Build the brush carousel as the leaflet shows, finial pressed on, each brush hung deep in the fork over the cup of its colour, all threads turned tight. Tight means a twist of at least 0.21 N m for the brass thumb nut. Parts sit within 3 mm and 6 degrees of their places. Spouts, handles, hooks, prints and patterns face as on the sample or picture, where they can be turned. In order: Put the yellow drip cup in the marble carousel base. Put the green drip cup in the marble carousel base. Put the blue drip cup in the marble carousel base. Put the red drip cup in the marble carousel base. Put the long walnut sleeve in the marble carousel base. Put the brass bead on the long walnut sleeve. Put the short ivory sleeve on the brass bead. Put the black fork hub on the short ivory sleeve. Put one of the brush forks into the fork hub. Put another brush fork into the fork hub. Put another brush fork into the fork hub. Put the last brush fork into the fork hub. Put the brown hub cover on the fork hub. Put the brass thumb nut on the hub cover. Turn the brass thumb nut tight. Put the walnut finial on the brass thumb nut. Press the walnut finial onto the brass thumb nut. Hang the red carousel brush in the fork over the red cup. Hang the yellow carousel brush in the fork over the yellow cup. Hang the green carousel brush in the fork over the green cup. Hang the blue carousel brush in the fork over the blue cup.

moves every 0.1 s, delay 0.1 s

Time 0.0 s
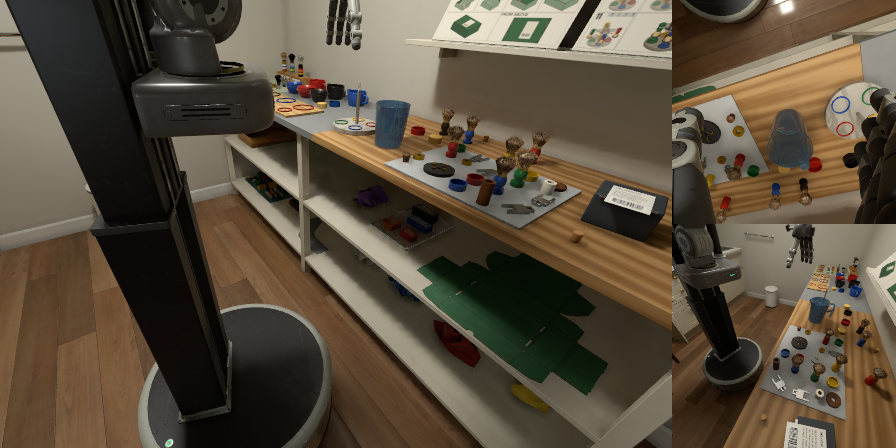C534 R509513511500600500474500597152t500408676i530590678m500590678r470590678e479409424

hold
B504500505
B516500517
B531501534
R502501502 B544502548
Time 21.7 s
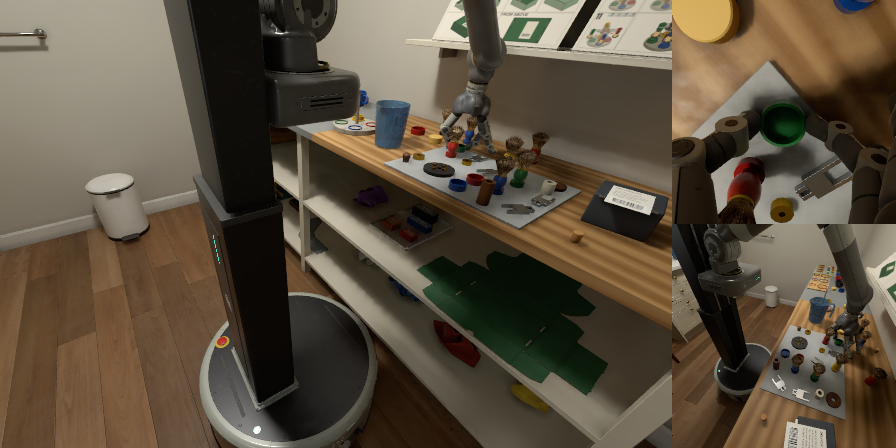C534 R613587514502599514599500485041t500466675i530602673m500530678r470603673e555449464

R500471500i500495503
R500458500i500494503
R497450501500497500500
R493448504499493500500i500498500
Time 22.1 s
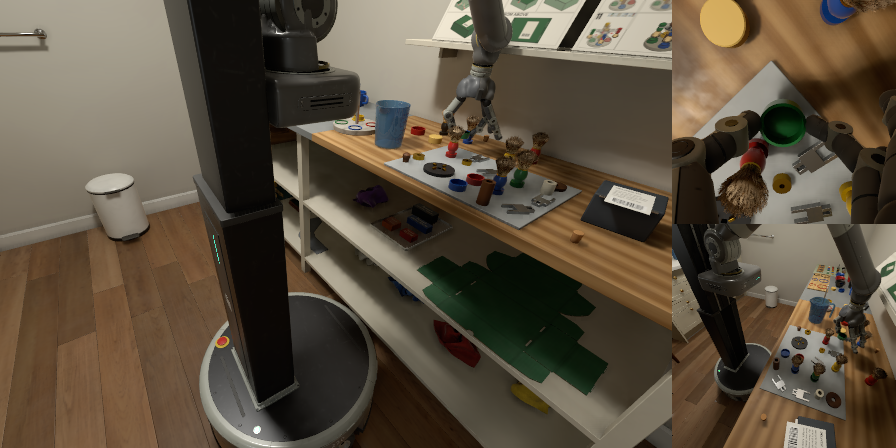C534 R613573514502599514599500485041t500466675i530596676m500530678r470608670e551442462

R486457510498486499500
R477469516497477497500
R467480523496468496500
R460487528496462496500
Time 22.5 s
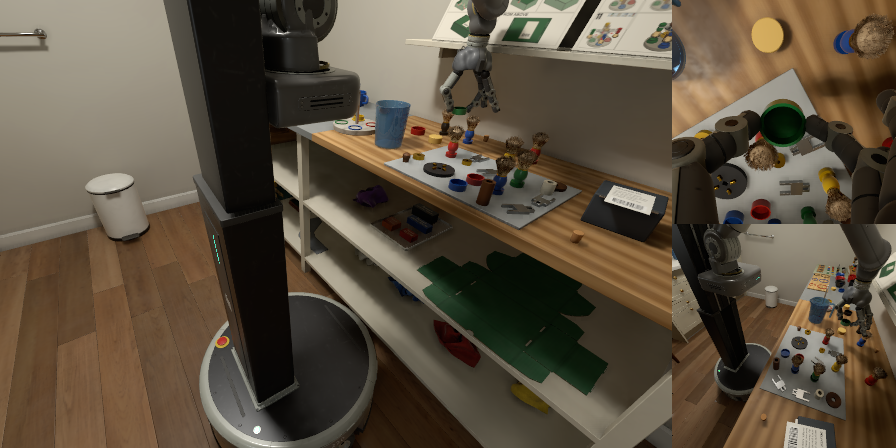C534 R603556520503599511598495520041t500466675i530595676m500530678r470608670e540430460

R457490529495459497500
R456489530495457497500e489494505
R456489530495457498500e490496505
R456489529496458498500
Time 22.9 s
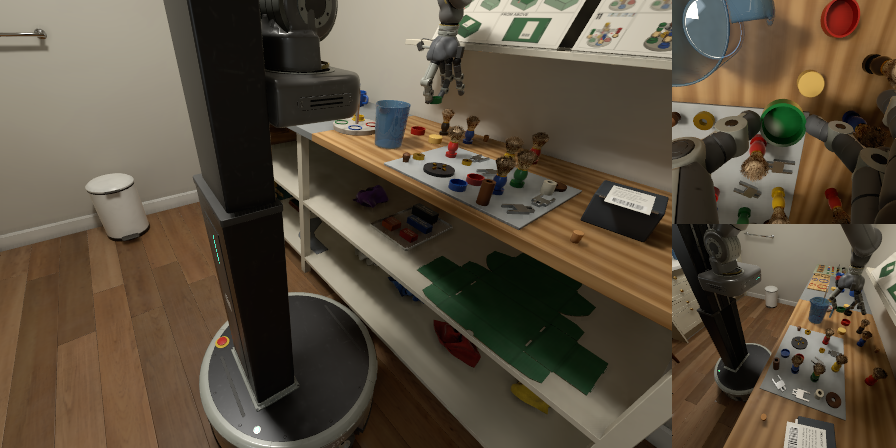C534 R583551533502600506565494575041t500466675i530595676m500530678r470608670e534427462

R456489530496458499500
R456489530495457499500
R456490530495457499500
R456490530496457500500
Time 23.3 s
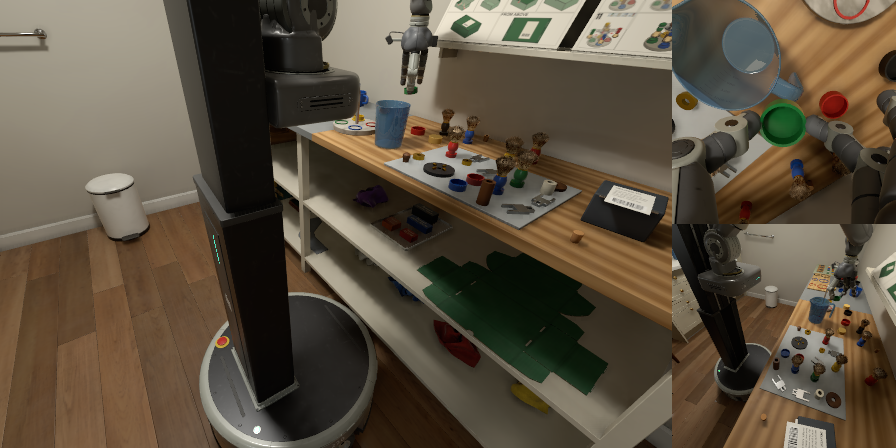C534 R563546546503600500505499600041t500466675i530595676m500530678r470608670e529426467

R456489530496458501500
R456489530495458501500
R456490530495457502500
R456490530496457503500
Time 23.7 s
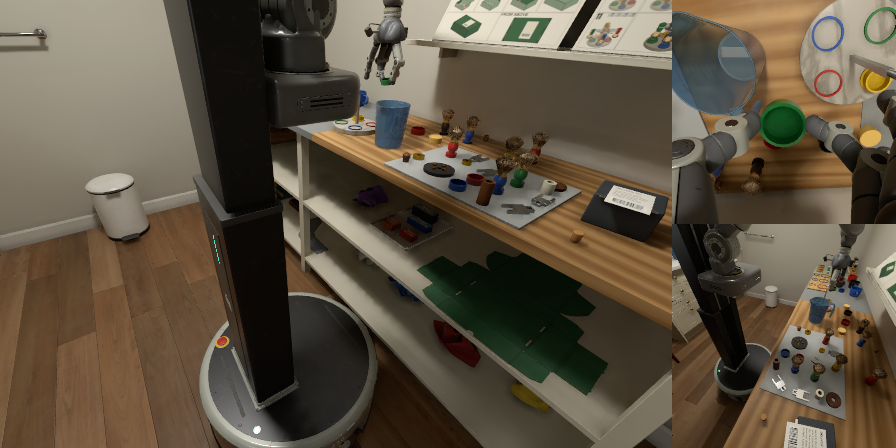C534 R543542559503600495442506582041t500466675i530595676m500530678r470608670e526430474

R457489529496458503500
R457489529496458503500
R456491529496458504500
R458494528496459504500
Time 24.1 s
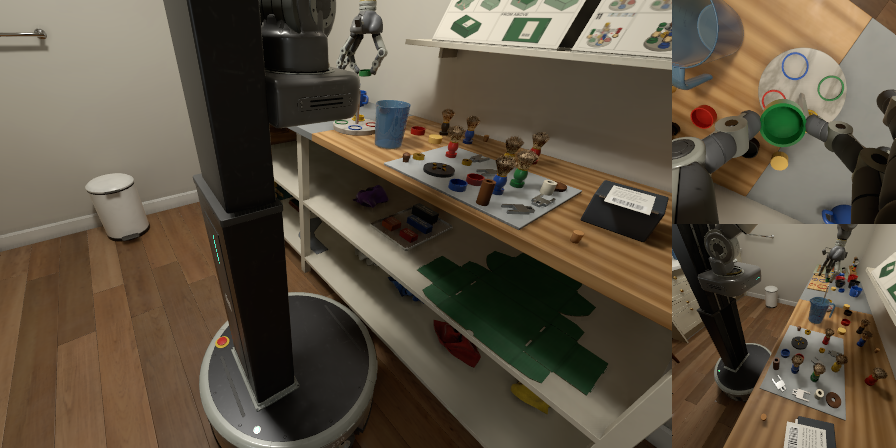C534 R524537571502599490405505530041t500466675i530595676m500530678r470608670e521436485

R464505524496465504500
R471518520497472503500
R481536514499481503500
R489549508500489502500
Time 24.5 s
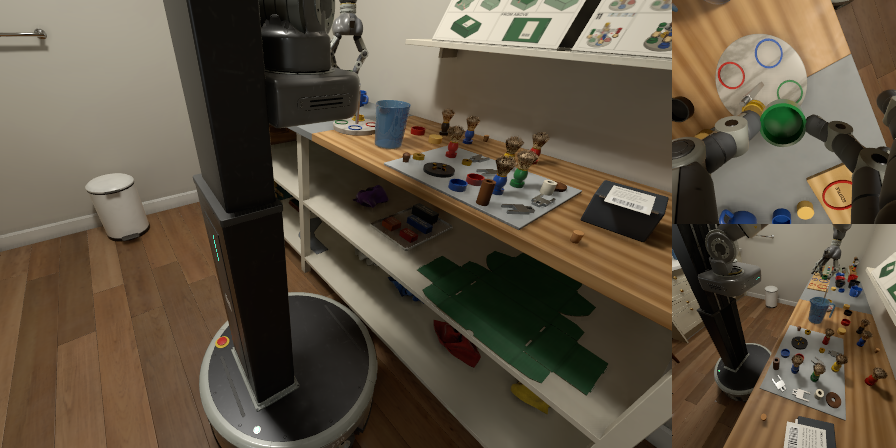C534 R510545580503599486401501486041t500466675i530595676m500530678r470608670e516447495

R496557503500495501500
R499558501
R500554499
R500546499501500500500e507524508
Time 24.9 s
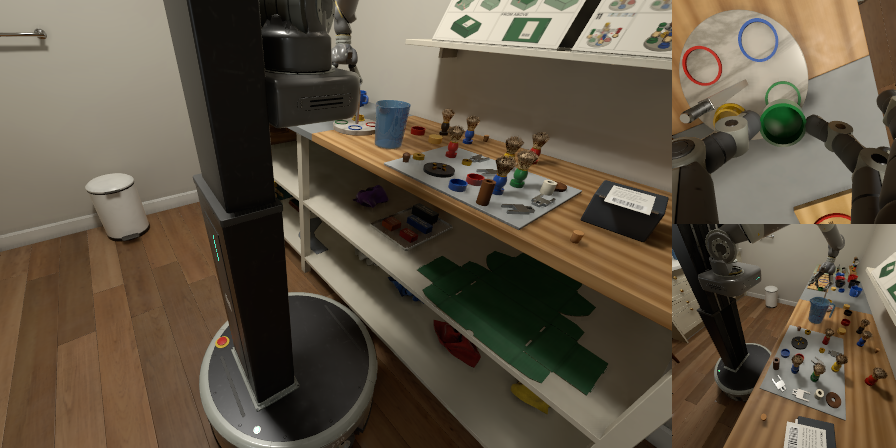C534 R509570581502599485402500481041t500466675i530595676m500530678r470608670e517459502

R500532499
R501519500
R501508500
hold
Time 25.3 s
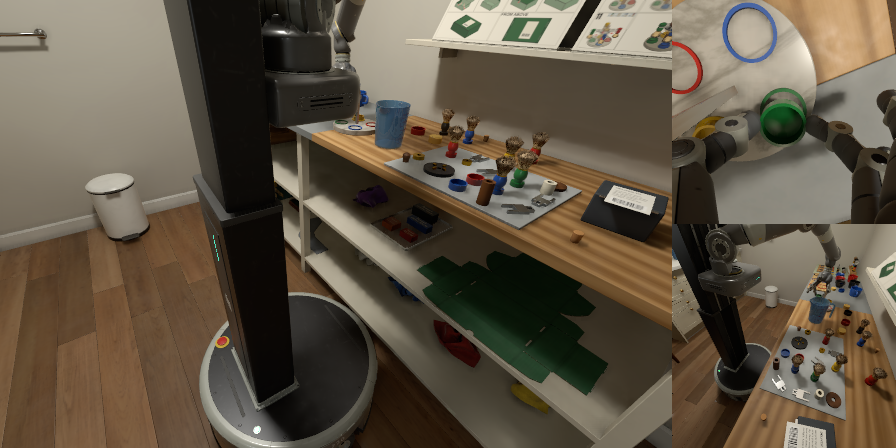C534 R509580581502599486402500481041t500466675i530595676m500530678r470608670e518465504

hold
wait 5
R500504498
R499509497
R500510498
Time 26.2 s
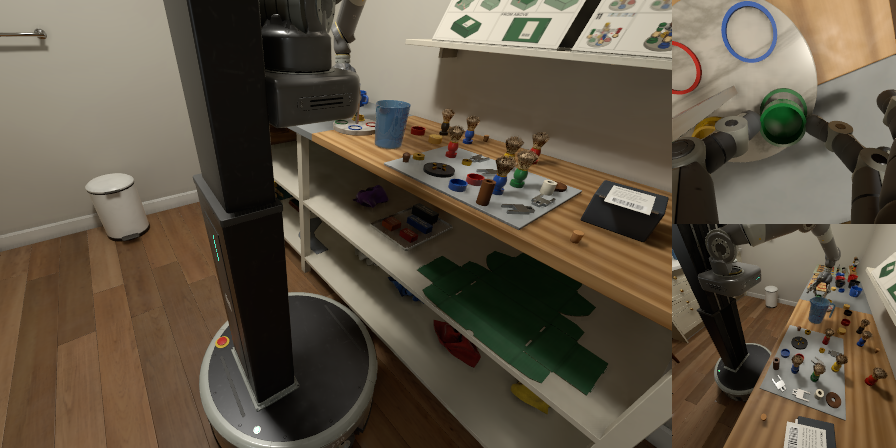C534 R509581580502599486402500481041t500466675i530595676m500530678r470608670e519466504

R500508500
R500505500
R500504500
R500503500
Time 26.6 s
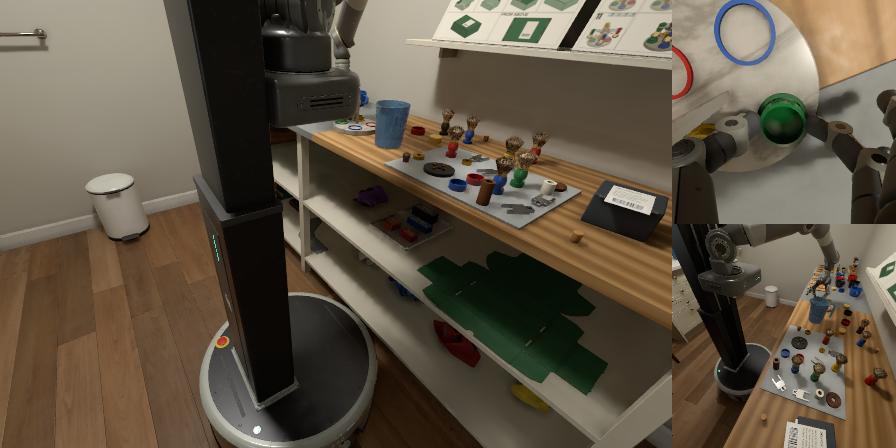C534 R509584580502599486402500481041t500466675i530595676m500530678r470608670e519467504

R500503500
hold
hold
hold
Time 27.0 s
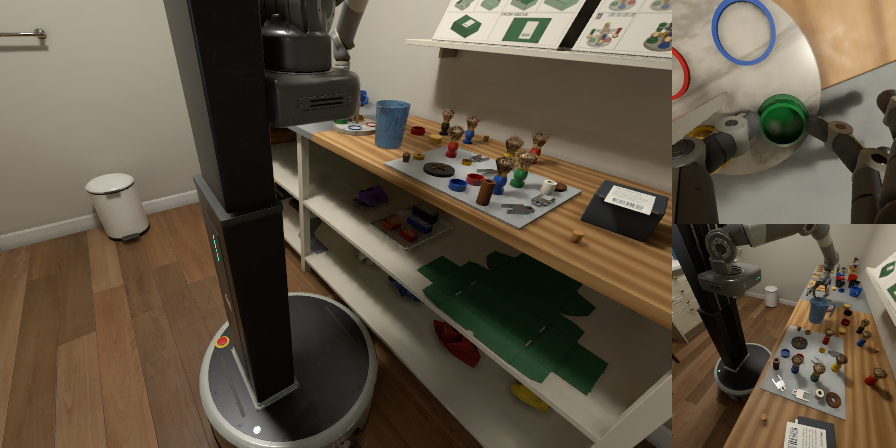C534 R509585580502599486402500481042t500465675i530595676m500531678r470608670e519468504

Rt500506499m500492498
Rt500499500m500499500
R500499499t500498500m500501500
Rt500497500m500502500
Rt500497500m500504500
R500499500t500497500i500502499m500504500r500501499
R500493500t500498500i500510495m500504500r500505496
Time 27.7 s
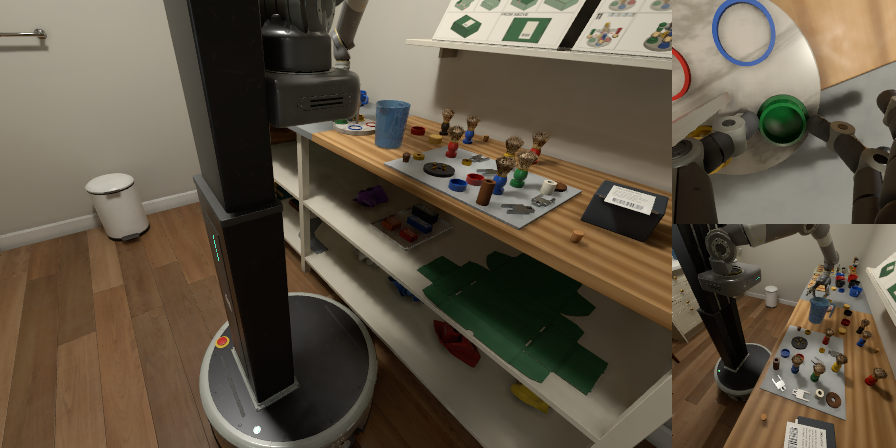C534 R509585580502599486402500481048t500462675i530595676m500534678r470608670e519468504

R500483500i500519490r500507495
R500468500i500520488r500515489
R500454500i500517488
R500443499i500511491r500507494
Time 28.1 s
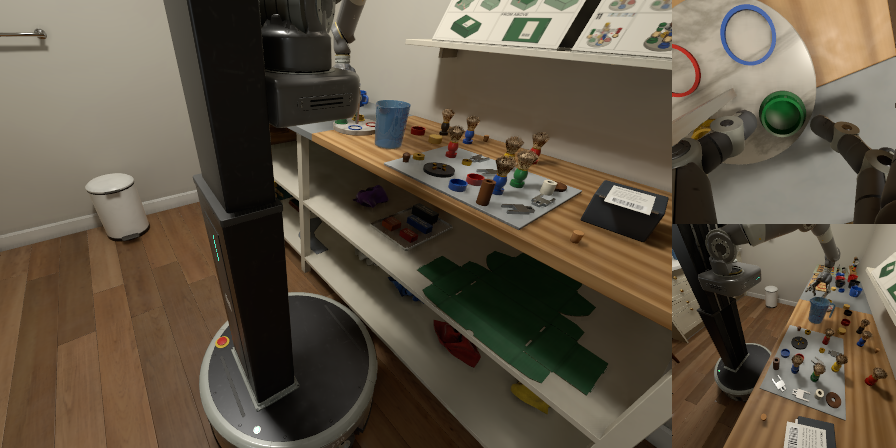C534 R509575580502599487402500481052t500461675i530614665m500537678r470615665e518459501

R500439497t500498500i500507494m500501500r500505496
R500442490500501499500i500504497r500505496
R500449480500503499500i500502498m500501500r500508493e501463475
R499466464501505499500i500501499m500501500r500505495e507461467
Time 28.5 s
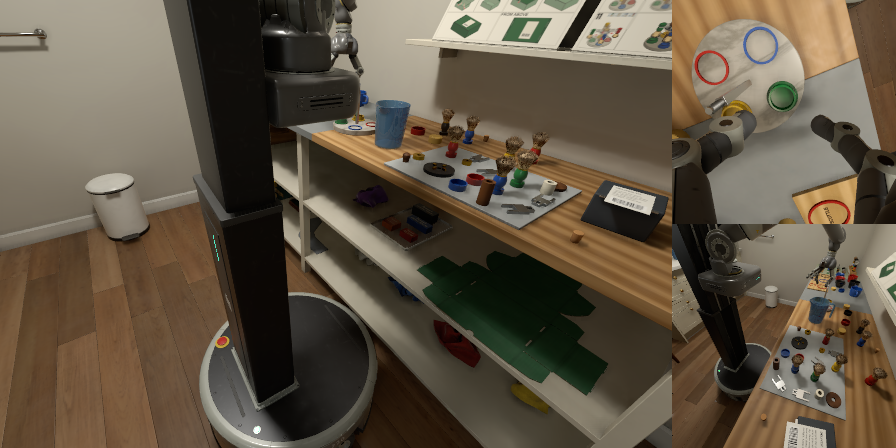C534 R509549577503599488402501482054t500460675i530624657m500538678r470621660e517443492

R499485451501506499500
R500501443502507499500
R502511439502508499500
R506515438502508499500
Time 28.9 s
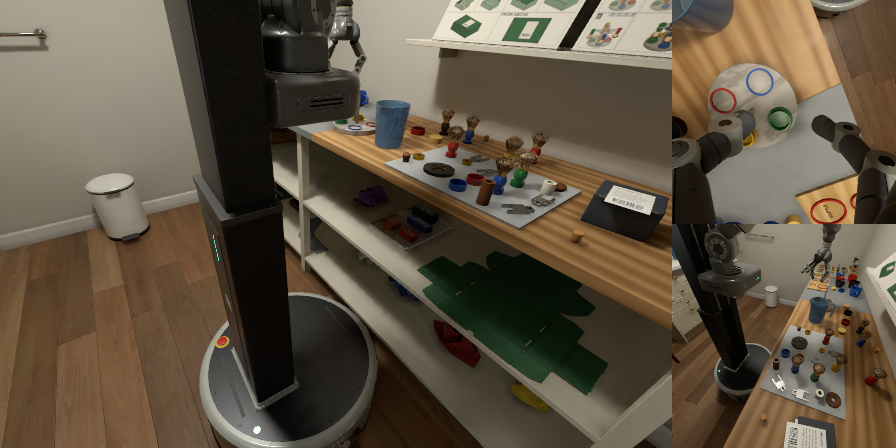C534 R509545555504599491400504492055t500459675i530624657m500538678r470624657e520426474

R511515439502508500500
R516515440502508500500
R521515441502508499500
R525515443502508499500
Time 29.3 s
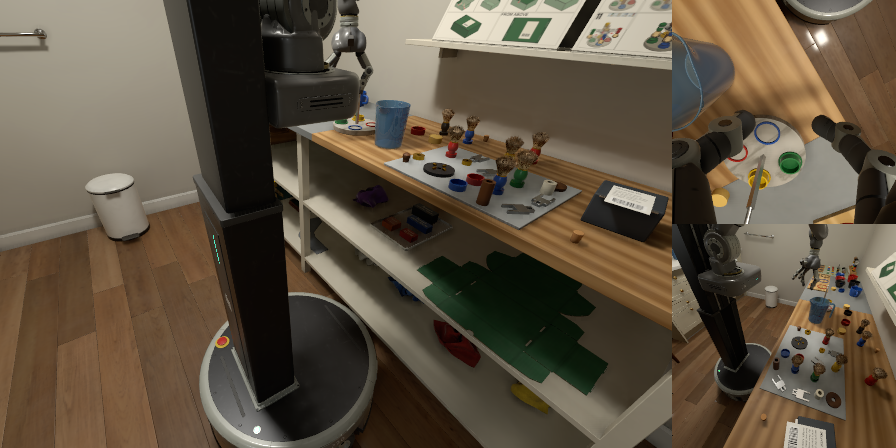C534 R516551529505600495400505505055t500459675i530624657m500538678r470625657e520416457

R529515446503508500500
R533514448503508500500
R536514449502508499500
R538514451502508499500
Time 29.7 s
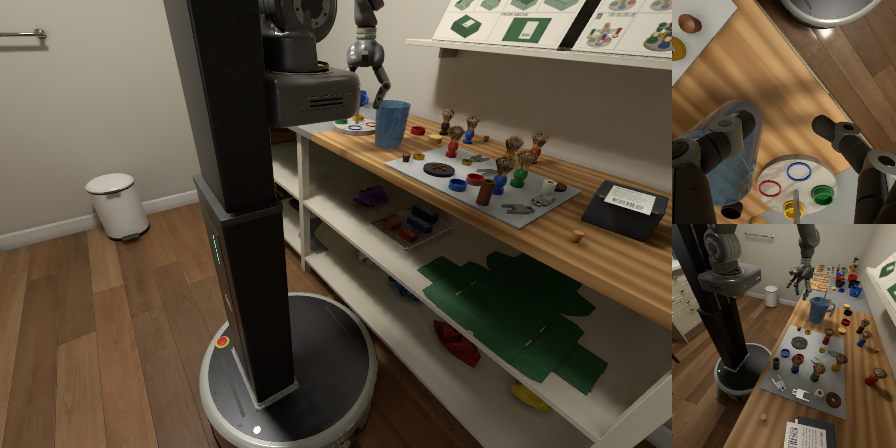C534 R529558505505600499402505517055t500459675i530624657m500538678r470625657e520411444

R539514452503508500500
R540514452503508500500
R539514452503508499500
R539514452502508499500
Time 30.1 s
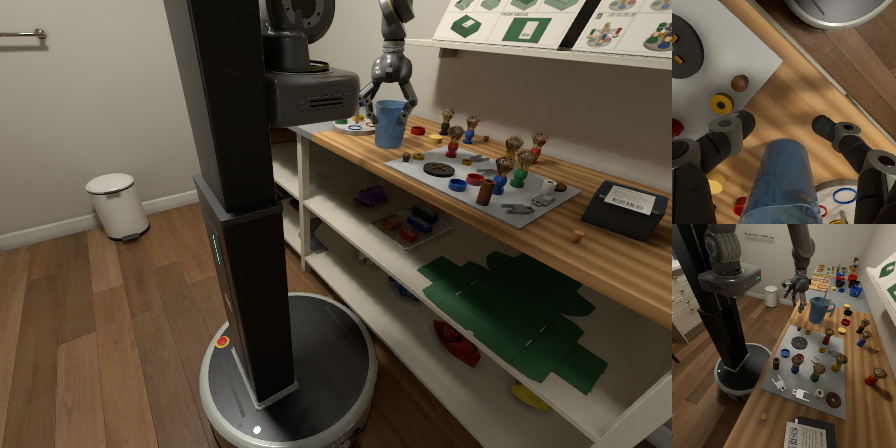C534 R547564484505600503405504530055t500459675i530624657m500538678r470625657e525411434

R539514452502508499500
R539514452503508499500
R539514452503508499500
R539514452503507499500
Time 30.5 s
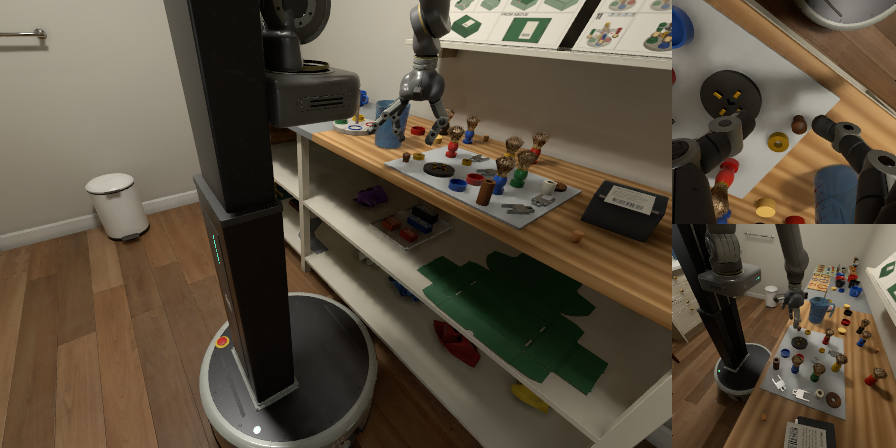C534 R565571463506600507409503541055t500459675i530624657m500538678r470625657e534414422

R539514453503507500500
R536513456502507500500
R531511461502507499500
R522507473501505499500
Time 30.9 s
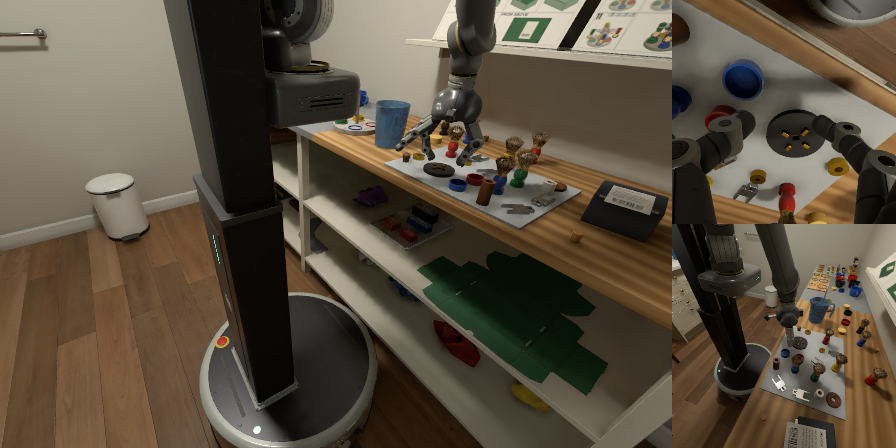C534 R582577444506599511414500551055t500459675i530624657m500538678r470625657e543421405

R513504484501503500500
R506502493
hold
R500499501499500499500
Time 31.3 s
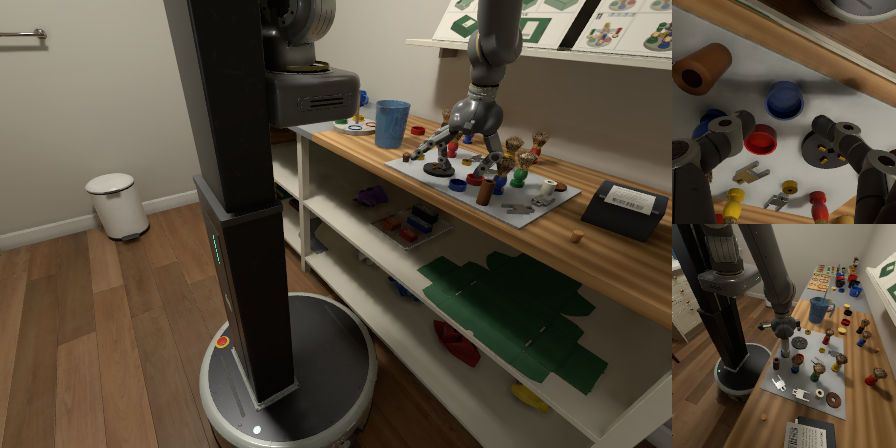C534 R587579437507599512416499554055t500459675i530624657m500538678r470625657e544424401

hold
hold
R499505500
R499511500
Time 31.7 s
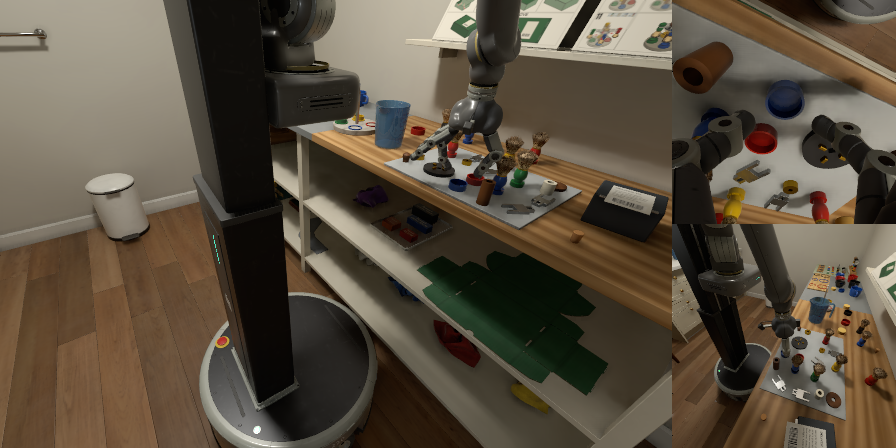C534 R587579437508599511416500554055t500459675i530624657m500538678r470625657e545423402

R499517500
R500520499
R499517500
R500510500
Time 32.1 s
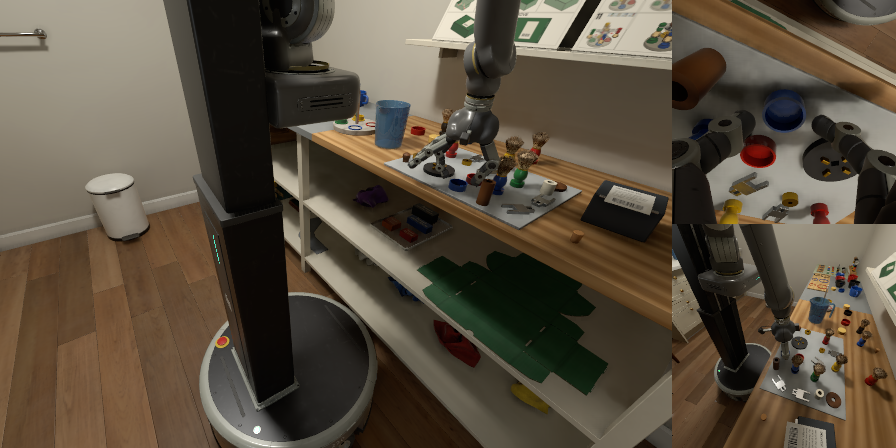C534 R587587437507599512416500554055t500459675i530624657m500538678r470625657e550428405

R500504500
R500501500
hold
Rt500504500m500496500
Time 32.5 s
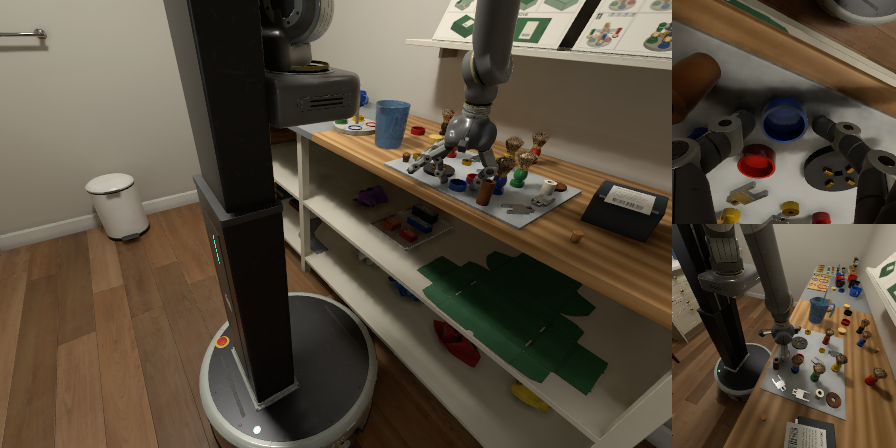C534 R586588437508599512416500554055t500459675i530624657m500538678r470625657e551429406

Rm500495500
Rt500504500m500495500
Rt500504500m500495500
Rt500504500m500495500
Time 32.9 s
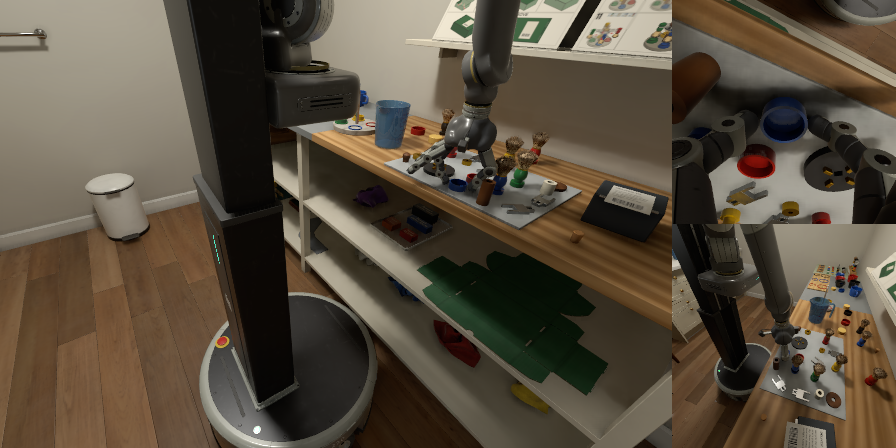C534 R586588437508599511416500554046t500463675i530624657m500533678r470625657e551429406

Rt500504500m500495500
Rt500501500m500498499
Rt500505499i500496503m500491498r500496503
Rt500509498i500493506m500484496r500493505
Rt500511497i500492506m500482495r500492506
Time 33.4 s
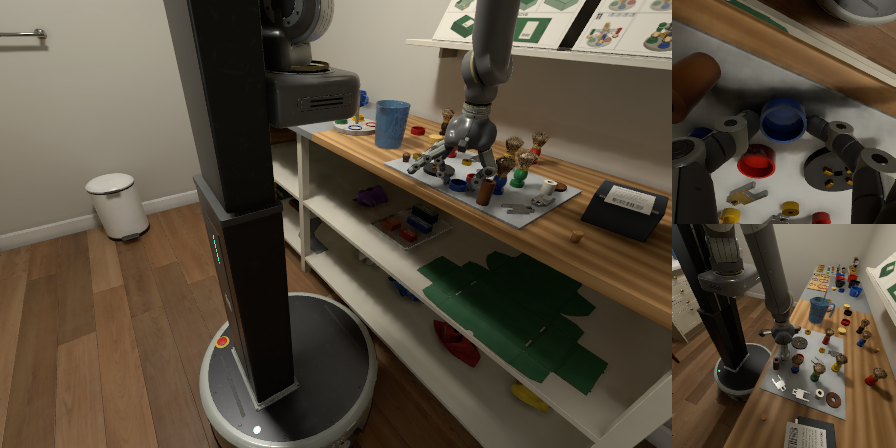C534 R587588437508599511416500554041t500465676i530621660m500530678r470621659e551429406

Rt500513497i500492506m500483495r500492506
Ri500492506m500483495r500493505
Ri500492505r500492505
Ri500492505r500493505
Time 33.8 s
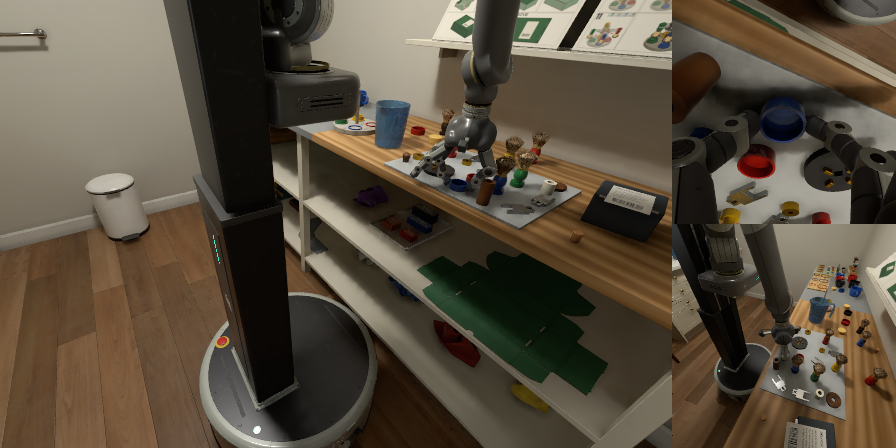C534 R586588437508599511416500554040t500466675i530611667m500530678r470612666e551429406

Ri500492505r500494504
R500499500i500492504r500494504
R500492500i500492504r500493504
R500483500i500493504r500493504
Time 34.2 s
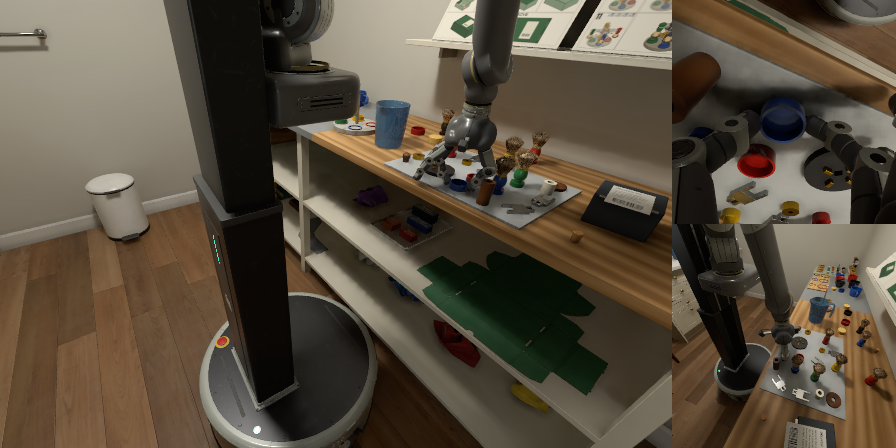C534 R587587437508599511416500554040t500466675i530601672m500530678r470604671e550428406

R498468502r500494503
R496456506i500496503r500494503
R492449516500499500500
R487449528500498501500i500497501r500496503
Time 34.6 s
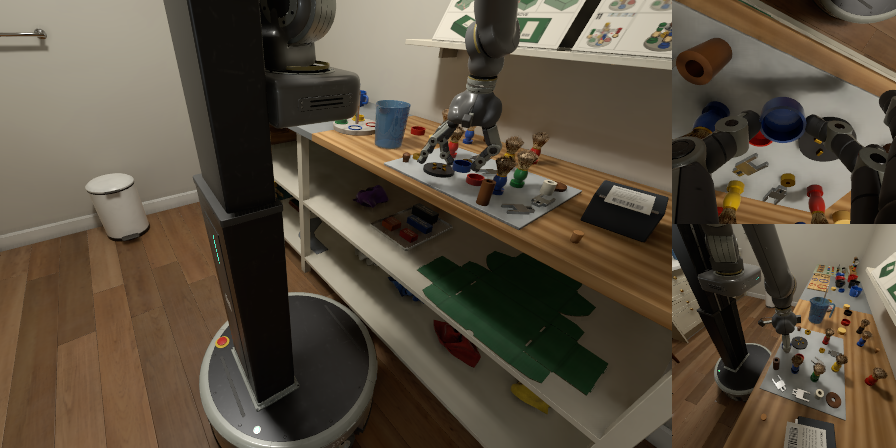C534 R585569441508599511416501554040t500466675i530596676m500530678r470597675e536417402

R481459540500496501500
R476471549501496501500
R473482555501496501500
R472489558500495500500
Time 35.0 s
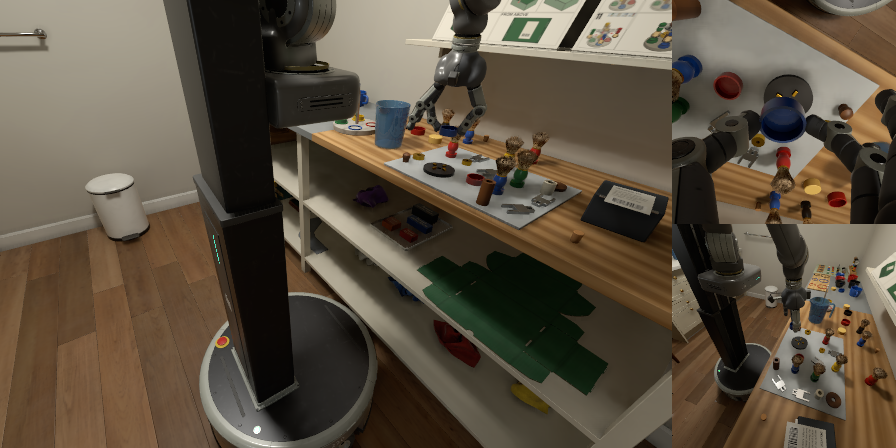C534 R575555460507599512413500549040t500466675i530594676m500530678r470595677e525410410

R472492558500495500500
R472493557501496501500
R472493557501496501500
R472493557501495500500
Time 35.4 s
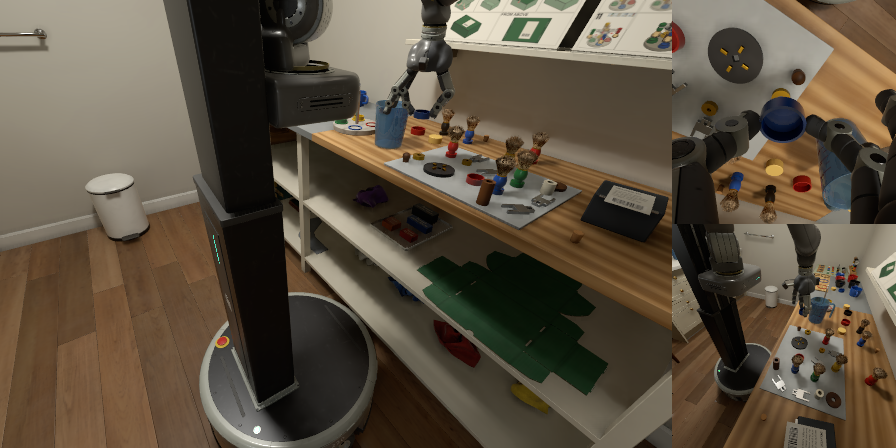C534 R562552486506599512410500543040t500466675i530594676m500530678r470595677e524409423

R472493557501495500500
R472493557501496501500
R472493556500496501500
R473492556500495500500
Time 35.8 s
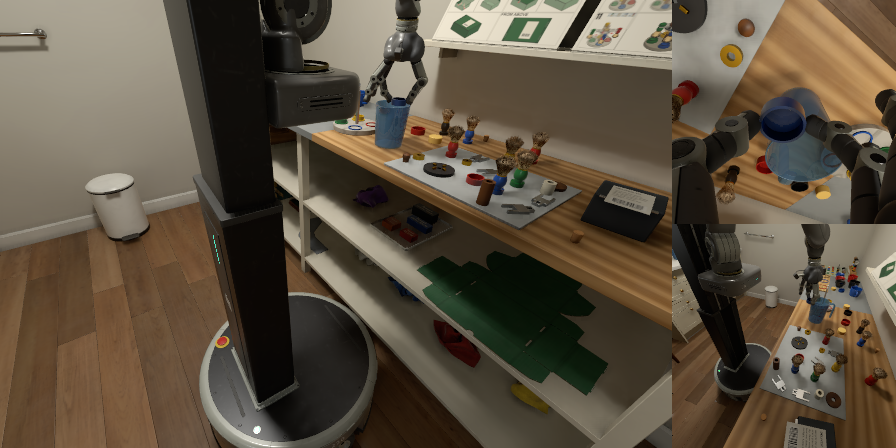C534 R549549511505599512407500537040t500466675i530594676m500530678r470595677e525411435

R472492557501495500500
R472493557501496500500
R472496556501496500500
R472500556501495500500
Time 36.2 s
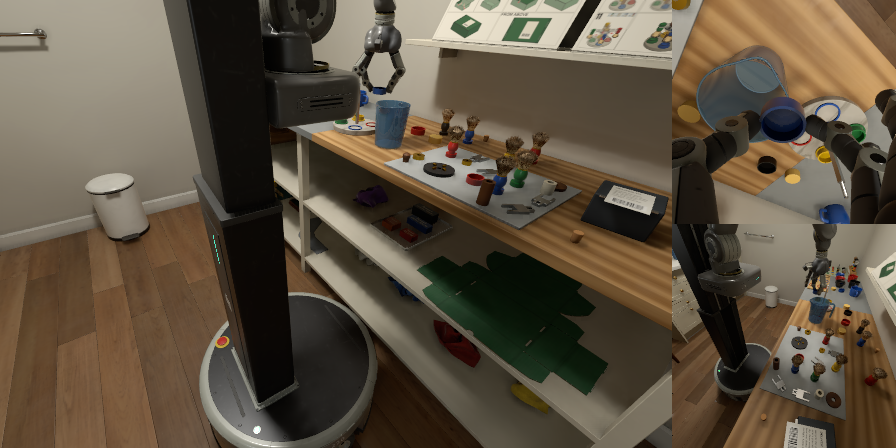C534 R536546536504599512405500531040t500466675i530594676m500530678r470595677e527416450

R474511554501495500500
R476524549501496500500
R481540539501497500500
R487551527501498500500
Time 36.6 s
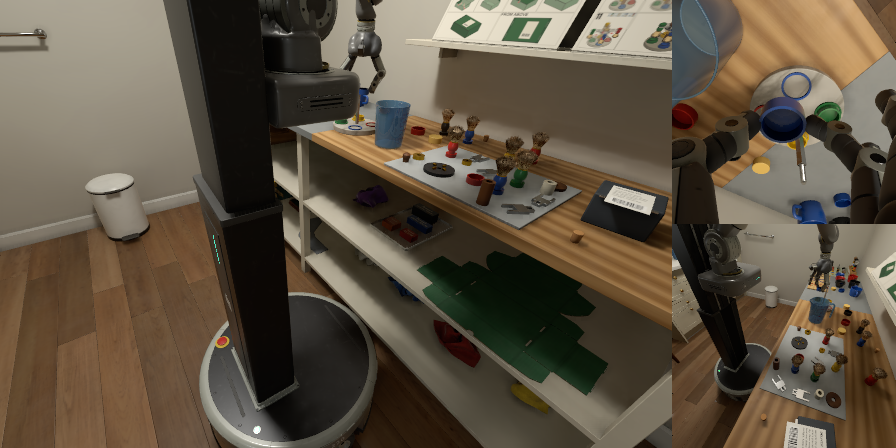C534 R525556557503599513403500525040t500466675i530594676m500530678r470595677e529428470

R493554514
R498550505
R500536501
R501522499
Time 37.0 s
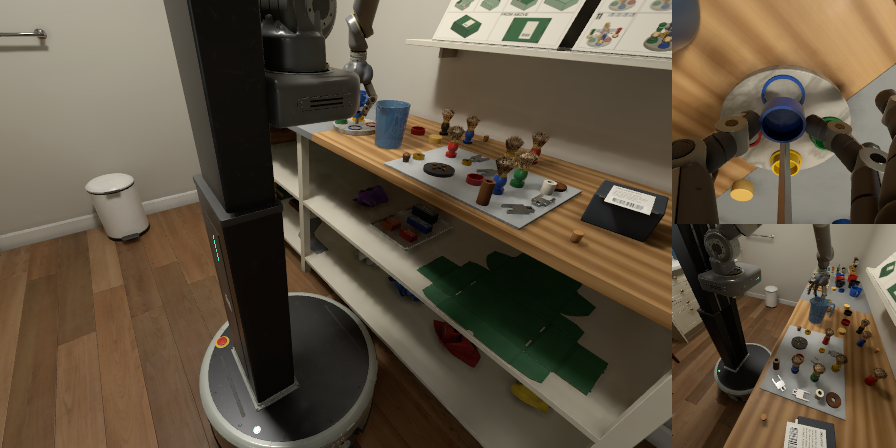C534 R522577561503599513403500524040t500466675i530594676m500530678r470595677e530440482

R501510498
hold
hold
hold
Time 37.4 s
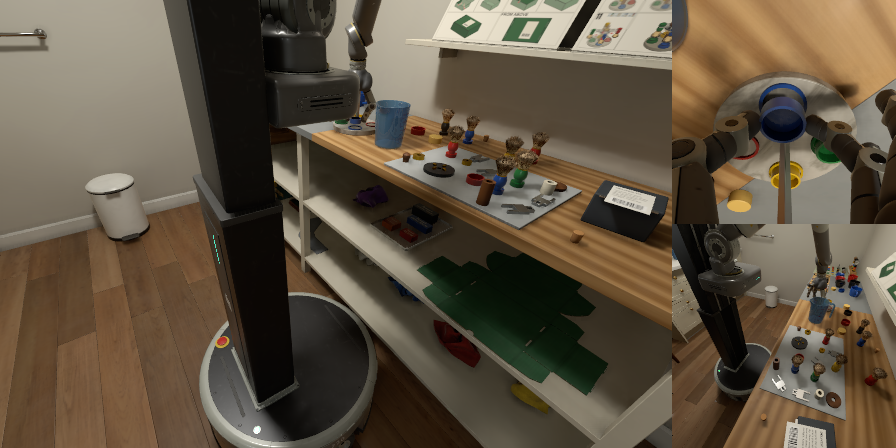C534 R523580561503599513403500524040t500466675i530594676m500530678r470595677e530441483

R500504500
R500508500499500500500
R500509500
R500507500
